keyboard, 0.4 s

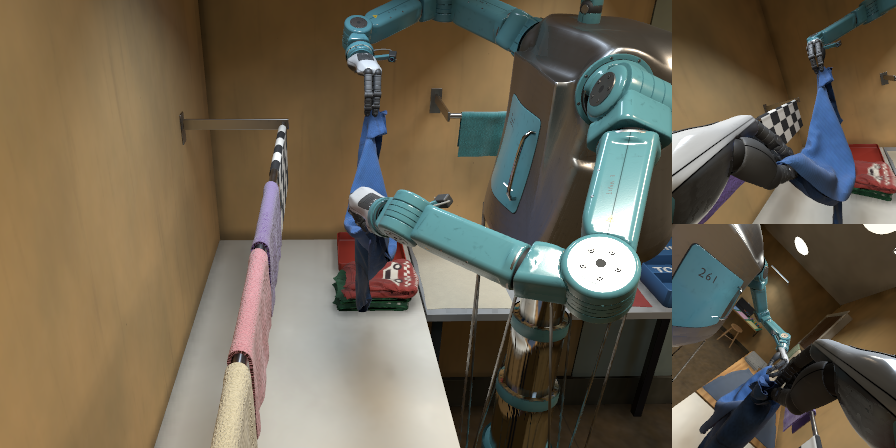R 79 371 1295, 3 91 -42, 8 -42 -90, 0, tips 16 42 123, 21 56 125, 4 53 123. L 68 507 1013, 9 80 60, 66 40 -64, 0, tips 15 -40 124, 24 -50 125, 4 -51 124. Base. Camera 986, 0 45 89, 100 0 0

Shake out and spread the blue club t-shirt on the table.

R> d1 f37 w6 i2 e1 L> r28 s7 k8 e3 j7 index 0 1 0
